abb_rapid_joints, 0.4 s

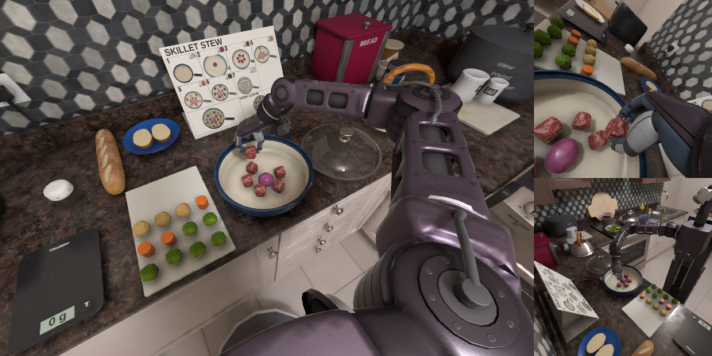R joints 86 60 -95 90 108 -49 -35, 528 -219 104, 0 0 -100, 54 84 0, 26, tips 12 19 104, 20 57 106, 5 58 105, -9 34 48, -18 35 43. Torso joints 730. Base. Camera 117 -40 541, 54 -30 -79, -50 -87 0
MoveAbsJ [86.1,59.5,-95.2,90.4,108.5,-49.4,-35.3], vmax, fine, tool0;
g_MoveTo 25.7;
Set_thumb [12.5,19.2,104.2];
Set_index [20.2,56.6,105.5];
Set_middle [5.2,58.3,104.7];
Set_ring [-8.6,34.3,47.9];
Set_little [-18.0,34.6,43.2];
Set_torso [729.8];
Set_base [0.0,0.0,0.0];

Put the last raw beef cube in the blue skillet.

MoveAbsJ [83.3,64.3,-96.4,87.4,109.7,-46.0,-37.7], vmax, fine, tool0;
g_MoveTo 10.7;
Set_thumb [13.5,28.4,102.2];
Set_index [19.4,50.6,104.2];
Set_middle [5.1,55.2,103.7];
Set_ring [-8.8,34.5,47.8];
Set_little [-17.7,34.6,43.1];
